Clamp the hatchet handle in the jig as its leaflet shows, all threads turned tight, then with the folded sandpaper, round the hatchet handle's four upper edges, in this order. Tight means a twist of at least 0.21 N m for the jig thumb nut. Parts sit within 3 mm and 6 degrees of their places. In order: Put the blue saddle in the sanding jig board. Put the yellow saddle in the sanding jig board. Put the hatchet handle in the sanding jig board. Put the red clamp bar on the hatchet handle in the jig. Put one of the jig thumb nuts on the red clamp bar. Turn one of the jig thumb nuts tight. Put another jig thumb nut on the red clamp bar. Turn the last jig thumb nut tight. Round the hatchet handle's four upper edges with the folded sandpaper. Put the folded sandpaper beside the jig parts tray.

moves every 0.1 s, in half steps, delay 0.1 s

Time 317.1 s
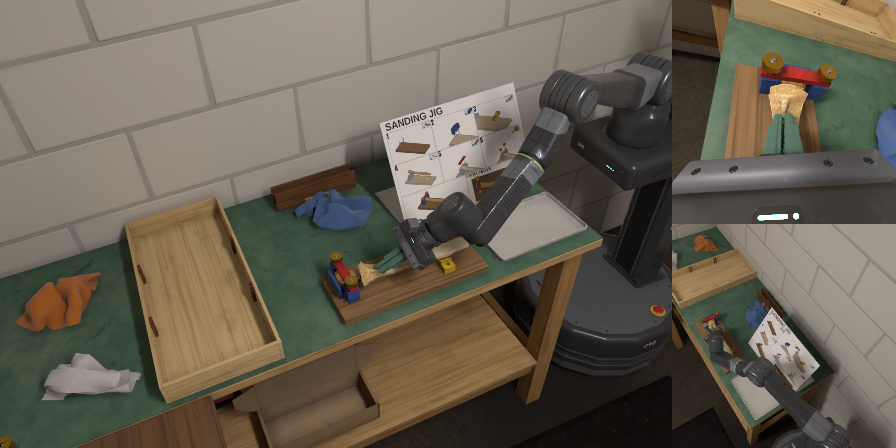C541 R506742486423563492462464585002e617663536

hold
hold
hold
hold
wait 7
R512492512498502496500
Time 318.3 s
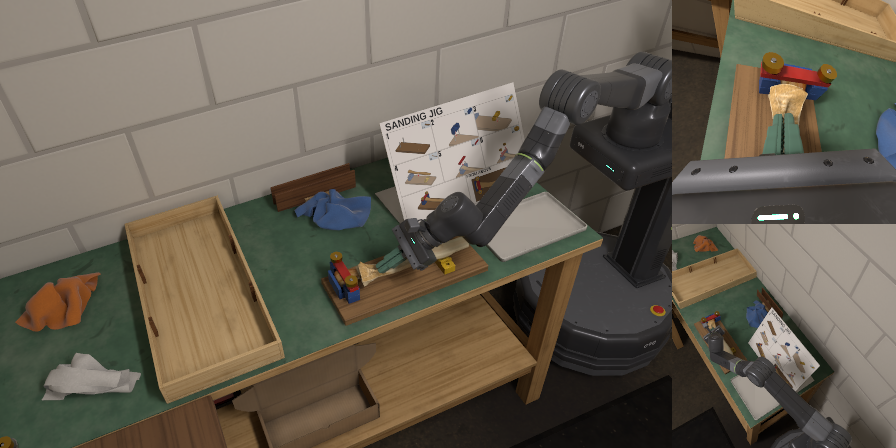C541 R506742486423563492462464585002e617663536

R525478521
R548476541496500497500
R570486560495500498500
R583496572495500498500
R583504573494500496500
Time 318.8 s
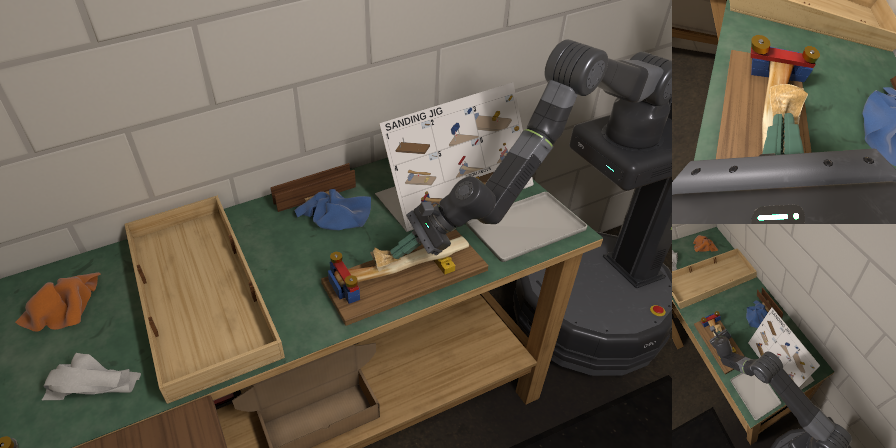C541 R520739498424564491462467587002e620643545

R573510565
R559516554496500495500
R536520534
R513522514
R503518501
